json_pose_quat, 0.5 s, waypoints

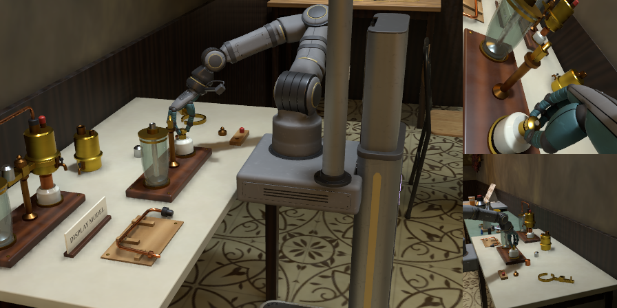R 396 -29 98, 0 0 -100, 79 62 -1, 13, tips 13 27 104, 21 54 105, 5 51 104. Base. Camera -230 1491 733, 28 -87 -40, -96 -29 -3
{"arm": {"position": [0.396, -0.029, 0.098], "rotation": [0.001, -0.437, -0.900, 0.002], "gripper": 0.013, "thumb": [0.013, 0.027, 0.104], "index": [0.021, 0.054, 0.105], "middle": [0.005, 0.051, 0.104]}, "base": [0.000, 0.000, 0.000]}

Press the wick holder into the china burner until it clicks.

{"arm": {"position": [0.396, -0.029, 0.092], "gripper": 0.000, "thumb": [0.014, 0.039, 0.099], "index": [0.019, 0.045, 0.102], "middle": [0.004, 0.046, 0.101]}}
